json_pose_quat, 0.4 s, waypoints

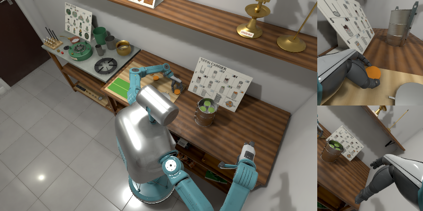R 381 -360 417, 23 13 -97, 84 48 26, 96, tips 15 -12 123, 21 106 124, 4 106 125. L 466 379 24, -30 -57 -77, -88 47 0, 30, tips 15 -16 124, 16 -77 125, 6 -43 67. Base. Camera -64 -475 1296, 21 52 -83, 90 -44 -5
{"right": {"position": [0.381, -0.360, 0.417], "rotation": [0.068, 0.496, 0.858, 0.113], "gripper": 0.096, "thumb": [0.015, -0.012, 0.123], "index": [0.021, 0.106, 0.124], "middle": [0.004, 0.106, 0.125]}, "left": {"position": [0.466, 0.379, 0.024], "rotation": [0.292, 0.485, -0.805, 0.177], "gripper": 0.030, "thumb": [0.015, -0.016, 0.124], "index": [0.016, -0.077, 0.125], "middle": [0.006, -0.043, 0.067]}, "base": [0.000, 0.000, 0.000]}

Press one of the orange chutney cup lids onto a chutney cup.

{"left": {"position": [0.467, 0.377, 0.063], "rotation": [0.292, 0.482, -0.807, 0.174], "gripper": 0.015, "thumb": [0.016, -0.031, 0.122], "index": [0.017, -0.062, 0.123], "middle": [0.006, -0.043, 0.065]}}
